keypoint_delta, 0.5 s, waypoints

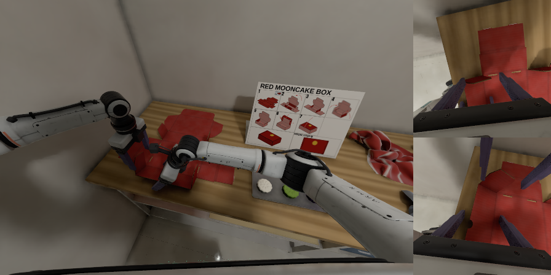R -191 536 270, -53 84 9, 19 1 98, 99. L -280 486 330, -8 100 -1, 25 3 97, 98. Base. Head -2 48. Camera 1356, 0 74 67, 100 0 0

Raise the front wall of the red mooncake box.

R504518505505497489505514479 L513491549501497502503504511
